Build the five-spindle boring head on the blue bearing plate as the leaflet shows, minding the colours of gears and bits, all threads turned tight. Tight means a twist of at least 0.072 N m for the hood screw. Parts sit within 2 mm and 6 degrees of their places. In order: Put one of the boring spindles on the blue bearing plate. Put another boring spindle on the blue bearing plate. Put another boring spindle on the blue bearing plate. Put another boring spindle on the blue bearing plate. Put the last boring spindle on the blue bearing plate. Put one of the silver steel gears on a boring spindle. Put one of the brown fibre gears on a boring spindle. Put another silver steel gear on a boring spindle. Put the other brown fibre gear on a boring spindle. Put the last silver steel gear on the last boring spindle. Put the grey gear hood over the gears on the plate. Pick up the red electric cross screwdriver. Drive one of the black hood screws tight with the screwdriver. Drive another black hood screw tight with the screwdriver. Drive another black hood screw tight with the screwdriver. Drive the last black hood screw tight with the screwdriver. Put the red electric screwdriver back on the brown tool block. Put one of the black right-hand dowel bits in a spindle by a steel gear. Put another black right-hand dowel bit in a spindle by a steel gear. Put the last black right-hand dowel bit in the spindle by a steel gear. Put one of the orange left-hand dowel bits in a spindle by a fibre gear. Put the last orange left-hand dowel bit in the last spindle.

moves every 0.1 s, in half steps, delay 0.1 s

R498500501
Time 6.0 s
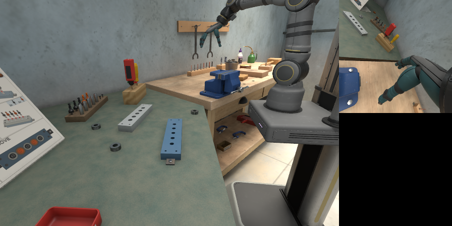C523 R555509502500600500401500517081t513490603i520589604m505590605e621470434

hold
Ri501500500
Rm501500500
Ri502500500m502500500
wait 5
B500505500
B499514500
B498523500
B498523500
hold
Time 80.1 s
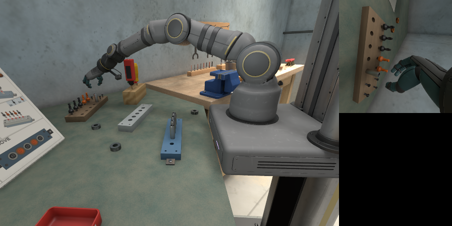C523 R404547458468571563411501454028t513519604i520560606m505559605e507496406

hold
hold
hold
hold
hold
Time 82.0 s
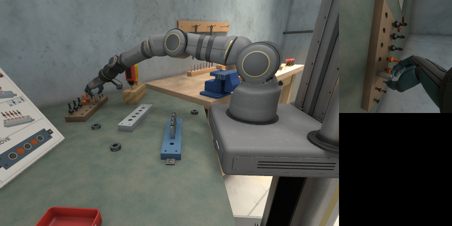C523 R402559460466571562412500452016t513526603i520554605m505556604e506504408

hold
Rm500501501
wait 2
Rt500505500i500494500m500495500
hold
Rt500505500i500494500m500494500
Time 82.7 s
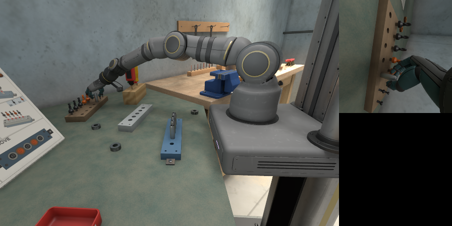C523 R402561460466571562412500452018t513524604i520554606m505555605e506506409

Rt500504500i500493500m500495500
Rt499500500i500498500m500495500
Rt500502499i500497499m500499499
Rt500507498i499496498m500498498
Rt501509497
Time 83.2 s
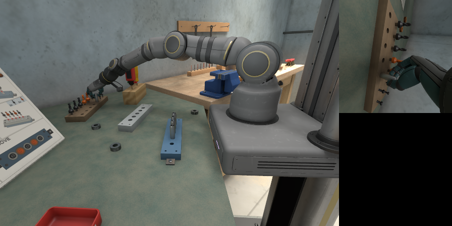C523 R402561460466571562412500452012t513525605i520550606m505550605e506506409

Rm500497499
Rt501507498i499496499
Ri499495499
hold
hold
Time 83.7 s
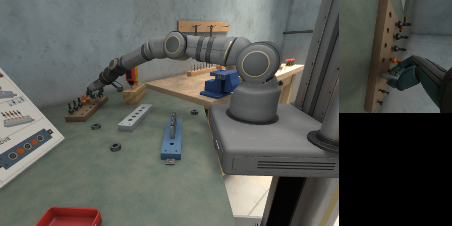C523 R402561460466571562412500452011t513527604i520550606m505551605e506506409

R500496500
R500492500
R500486500
R500482500
R500476500
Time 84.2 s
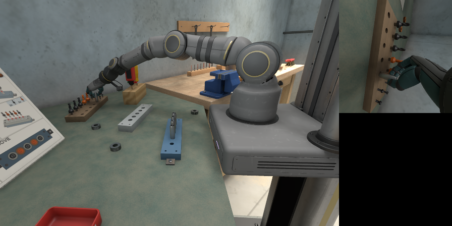C523 R402560460466571562412500452011t513527604i520550606m505551605e506505409

R500472500
R501466502
R504466498
R513464488500502500500
R525462472500504500500
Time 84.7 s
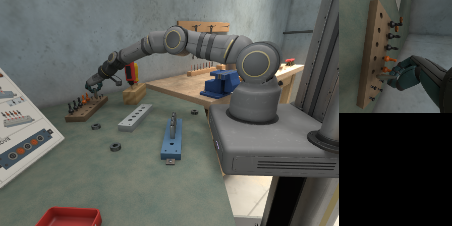C523 R402554460466571562412500452010t513527604i520549606m505551605e506502408

R547468446500512500500
R569474420499520498500
R588484399499526498500
R601486389499528498500
R607490387500528500500e549400398
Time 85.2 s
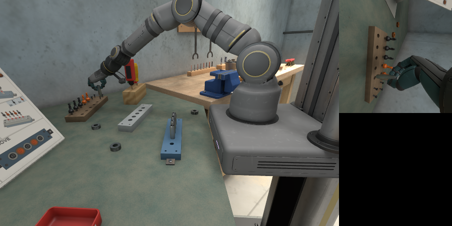C523 R415548444473571566407500462010t513527604i520549606m505551605e514479401

R607488387500528500500e550416391
R605490388499528498500e554432394
R605488388499530498500t499506499
R605490388499530498500
R608490389499530498500
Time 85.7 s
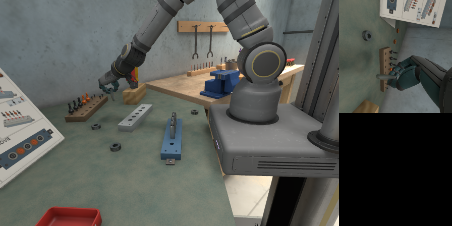C523 R438545419487571570402499482010t513527604i520549606m505551605e526460379

R605492388499530498500
R605492388501528497500
R603492387501528497500
R603490387498528496500
R602490385498530496500
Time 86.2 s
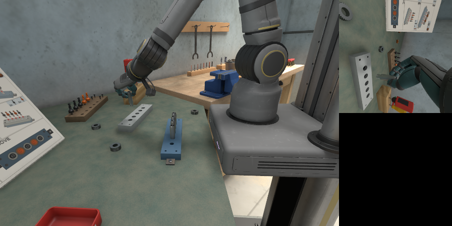C523 R460543397500570571400499501010t512527605i520549606m505551605e542453370

R602490385499530498500
R602490385499530498500
R601492387499528498500
R596508391499528498500
R585528402499526498500
